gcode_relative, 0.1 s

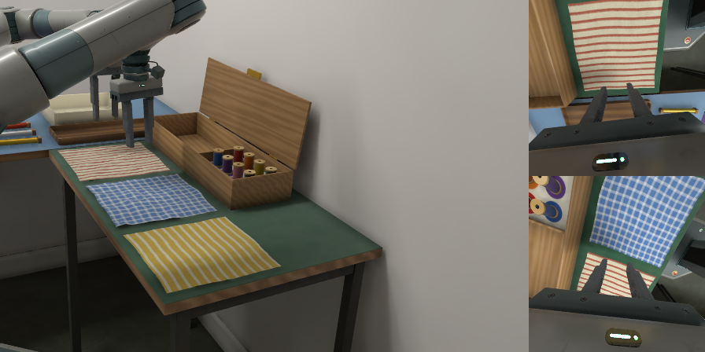R 510 114 868, 4 -3 -100, -98 -19 -4, 46. L 494 344 878, 0 0 -100, -100 -7 0, 46. Base. Camera -29 -1290 1382, 52 77 -37, 84 -53 8

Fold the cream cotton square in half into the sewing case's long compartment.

T1 G91 G1 X-5.4 Y7.6 Z-4.5 A0.3 B0.5 C-2.0 S45.7
T2 G91 G1 X-1.9 Y2.5 Z-7.3 A0.1 B-0.2 C-1.0 S46.4
